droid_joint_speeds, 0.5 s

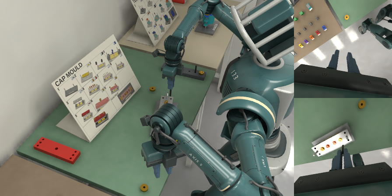R joints 112 20 -105 109 -72 78 -97, 376 -30 167, 0 -1 -100, 1 -100 1, 7. L joints 72 112 -40 117 113 -116 -33, 220 479 302, 0 0 -100, -72 -70 0, 24. Torso joints 400. Base. Camera 61 967 1046, 29 -68 -68, -92 -40 1

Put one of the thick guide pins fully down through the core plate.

[-0.04, -0.65, 0.15, -0.59, 0.09, 0.11, -0.29, 1.00, 0.00, 0.00, 0.01, 0.00, 0.00, -0.01, 0.00, 0.78, -0.001, 0.000, 0.000, 0.000]
